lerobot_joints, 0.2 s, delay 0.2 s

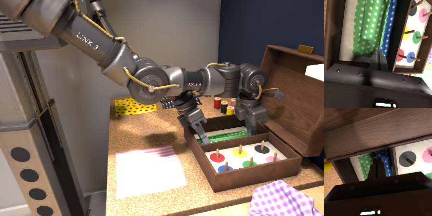R joints 38 -11 -9 49 5 -78 1, 657 -97 42, 17 7 -98, 14 -99 -5, 2. L joints 24 -8 -56 76 -7 -73 77, 494 -117 43, 41 -20 -89, 14 -95 28, 2. Torso joints 835. Camera 346 -706 461, 2 90 -44, 100 -5 -6
{"right_j1.pos": 37.9, "right_j2.pos": -11.1, "right_j3.pos": -9.4, "right_j4.pos": 49.3, "right_j5.pos": 5.4, "right_j6.pos": -78.1, "right_j7.pos": 0.9, "right_grip.pos": 2, "left_j1.pos": 24.2, "left_j2.pos": -7.5, "left_j3.pos": -56.0, "left_j4.pos": 76.4, "left_j5.pos": -7.0, "left_j6.pos": -72.5, "left_j7.pos": 76.5, "left_grip.pos": 2, "t1.pos": 834.6}

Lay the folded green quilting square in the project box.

{"right_j1.pos": 38.0, "right_j2.pos": -11.1, "right_j3.pos": -9.4, "right_j4.pos": 49.2, "right_j5.pos": 5.4, "right_j6.pos": -78.1, "right_j7.pos": 0.9, "right_grip.pos": 9, "left_j1.pos": 24.2, "left_j2.pos": -7.5, "left_j3.pos": -56.0, "left_j4.pos": 76.3, "left_j5.pos": -7.0, "left_j6.pos": -72.5, "left_j7.pos": 76.5, "left_grip.pos": 9, "t1.pos": 834.6}
